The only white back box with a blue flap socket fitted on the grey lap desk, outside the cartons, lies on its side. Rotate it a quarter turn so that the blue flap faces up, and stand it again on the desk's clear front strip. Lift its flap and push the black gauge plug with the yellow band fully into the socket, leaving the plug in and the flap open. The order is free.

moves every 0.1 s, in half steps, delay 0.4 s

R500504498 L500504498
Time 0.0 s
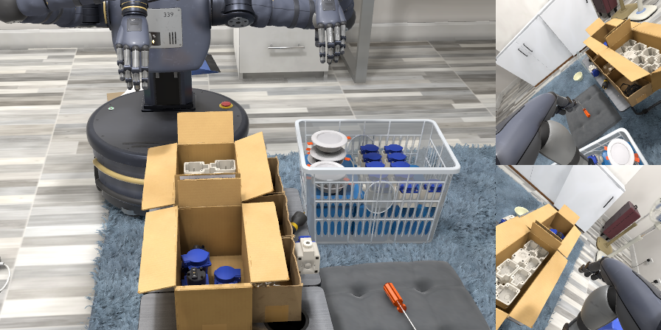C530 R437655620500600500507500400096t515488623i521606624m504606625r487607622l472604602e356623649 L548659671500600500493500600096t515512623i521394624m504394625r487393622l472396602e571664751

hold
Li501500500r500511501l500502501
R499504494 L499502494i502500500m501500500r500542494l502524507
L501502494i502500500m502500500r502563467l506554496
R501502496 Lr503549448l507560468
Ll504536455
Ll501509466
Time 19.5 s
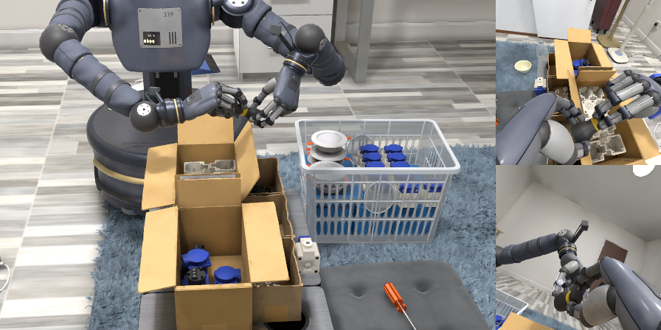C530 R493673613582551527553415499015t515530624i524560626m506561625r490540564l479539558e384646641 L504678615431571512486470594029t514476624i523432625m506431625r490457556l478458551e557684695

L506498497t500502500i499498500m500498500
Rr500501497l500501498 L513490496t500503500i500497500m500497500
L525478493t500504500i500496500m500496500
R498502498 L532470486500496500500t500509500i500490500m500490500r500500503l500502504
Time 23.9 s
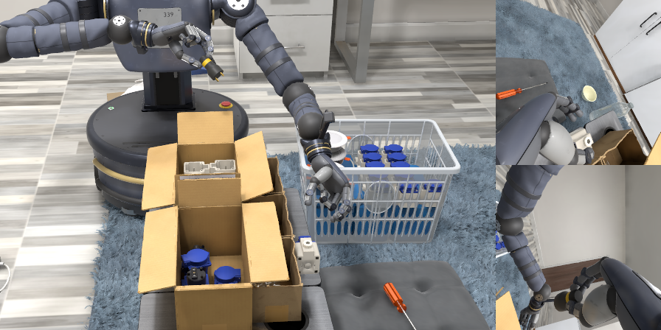C530 R471655645566551445575449543015t517531624i523560626m507561625r490543556l478542551e342650650 L541714563459538417412459525053t515487624i524419625m506419626r490460566l479461560e536704688

hold
L497518492502498500500
L494532483
L491538479
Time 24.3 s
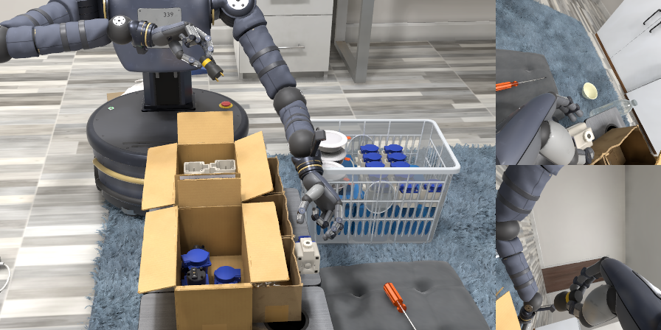C530 R471655645566551445575449543014t516531624i525559626m507561625r490543556l478542551e342650650 L537721559460538417412459524053t515487624i524419625m506419626r490460566l479461560e530706685

L493536479
L494532483
L497528490e497494494
L499522494
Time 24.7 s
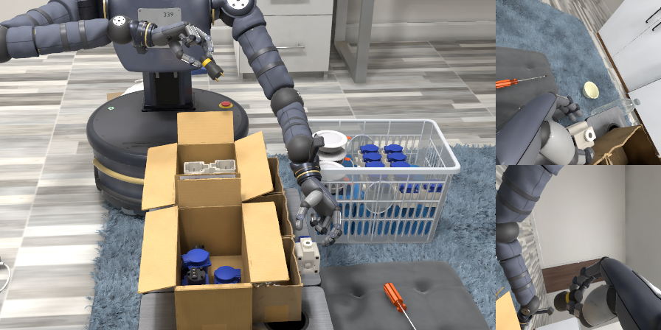C530 R471655645566551445575449543014t516531624i525559626m507562625r490543556l478542551e342650650 L536726556461539417412459523053t515487624i524419625m506419626r490460566l479461560e526705682

L501516496
L501512496
hold
hold
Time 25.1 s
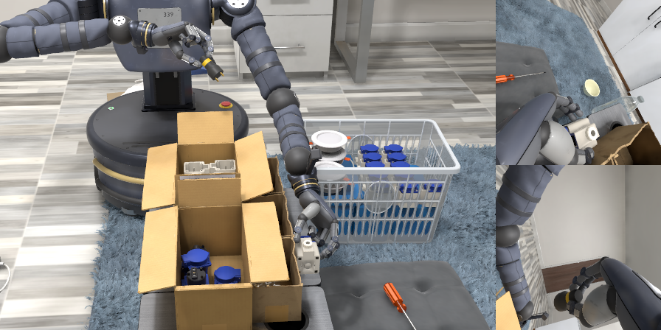C530 R471655645566551445575449543014t516531624i525559626m507562625r490543556l478542551e342650650 L535731554461538416412459523053t515487624i524419625m506419626r490460566l479461560e524704679

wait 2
Li500505500m500505500
hold
Li500505500m500505500
Li500505500m500500499
Li500505500
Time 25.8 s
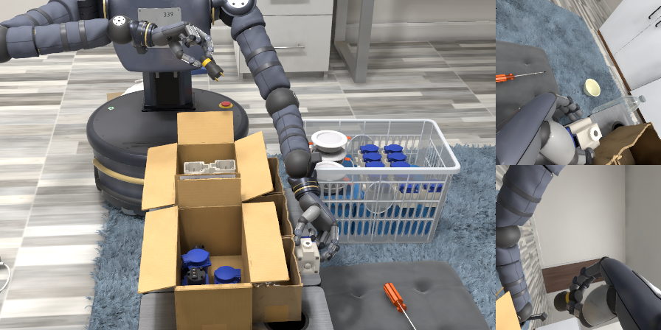C530 R471655645566551445575449543014t516531624i525559626m507562625r490543556l478542551e342650650 L535732554461539417412459523053t515487625i524419625m506419626r490460566l479461560e524704679

Li500506500
Li500501500
Lt500493499i500502499m500502500r500500499l500500499
Lt500487499i499504499m500505500r500500497l500500498
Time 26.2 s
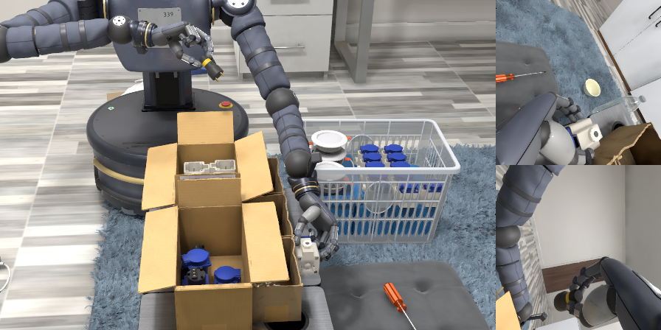C530 R471655645566551445575449543014t516531624i525559626m507562625r490543556l478542551e342650650 L535732554461539417412459523048t515488625i524427626m506422625r490460566l479461560e524704679

Lt501484498i499507498m500507499l501500497
L502500500t501488499r500500497
L504492501t501487498i499510498m500508498r500500497l501499497
L507480509508500499500m500508498r500500497
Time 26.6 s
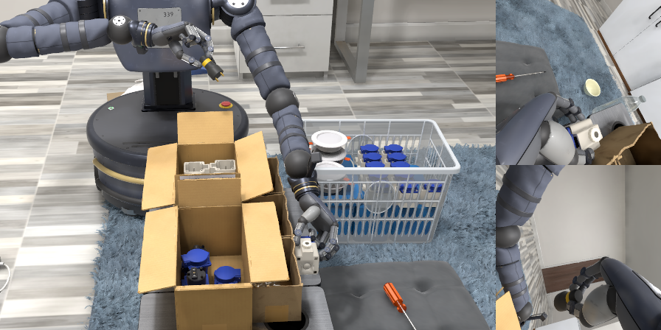C530 R471655645566551445575449543014t516531624i525559626m507562625r490543556l478542551e342650650 L535732554461539417412459523045t515486624i524428625m506423625r490460565l479461559e524704679

L511468524518500500500t501487498m500508498r500500497l500500498
L511470540526500499500r500500497l500500498
L504488549534498500500
L497500552536498499500r500499498l500499498
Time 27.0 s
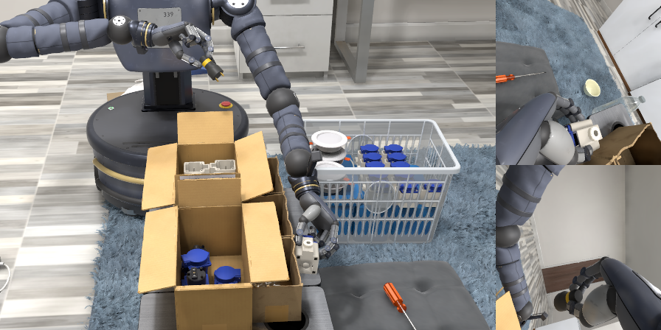C530 R471655645566551445575449543014t516531624i525559626m507562625r490543556l478542551e342650650 L536731554461539417412459523039t515482624i523430625m506426625r490460562l479461556e524704679

L495500550536500499500
L497502552538500499500e521480497
L497502552538500499500r499499499l500499499e519478492
L497502550538500499500
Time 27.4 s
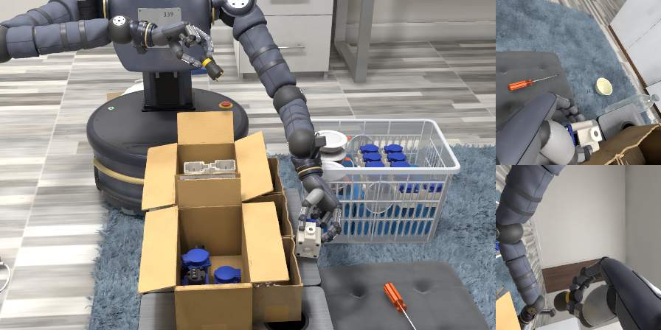C530 R471655645566551445575449543014t516531624i525559626m507562625r490543556l478542551e342650650 L537726564462556427411455512039t515482624i523431625m507427625r491460558l479460553e530702682

L497502550536498499500
L497502550536498499500t502486498r500499499
L495504550538500499500
L495504550538500499500
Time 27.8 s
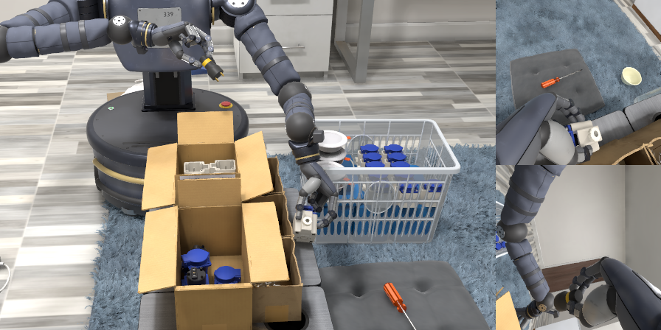C530 R471655645566551445575449543014t516531624i525559626m507562625r490543556l478542551e342650650 L536727577463575445411455498038t515482624i523431625m507427625r490459557l479459551e533699681

L497504550538500499500
L497504550538498499500
L495504550538498499500e508476487
L494504546534500500500e534454490
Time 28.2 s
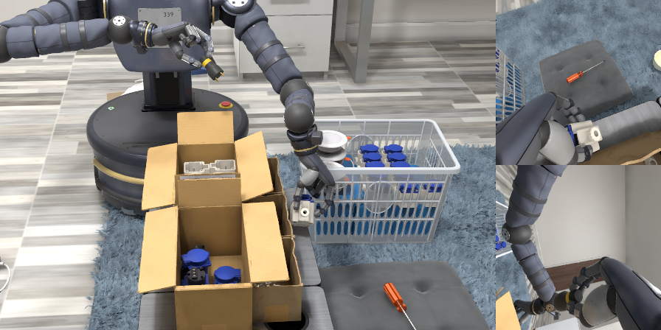C530 R471655645566551445575449543014t516531624i525559626m507562625r490543556l478542551e342650650 L536727587464586464411457487038t515482624i523431625m507427625r490458556l478459551e534697679

L496504542532500500500e551430493
L500506542533500498500e550420490
L500506546534498499500e538418487
L499508550536498501500e526422485
